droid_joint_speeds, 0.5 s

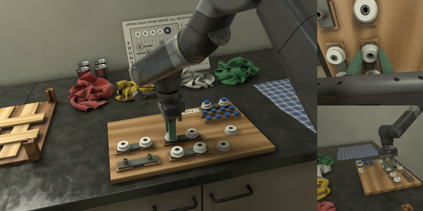R joints -39 55 65 0 60 116, 573 336 910, 0 0 -100, 97 23 0, 32. Torso joints 486. Base. Camera -99 319 1375, 88 6 -48, 3 -100 -8

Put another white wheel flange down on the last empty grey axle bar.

[0.03, -0.04, 0.03, 0.00, 0.02, -0.03, 0.60, 0.000, 0.000, 0.000, 0.000]
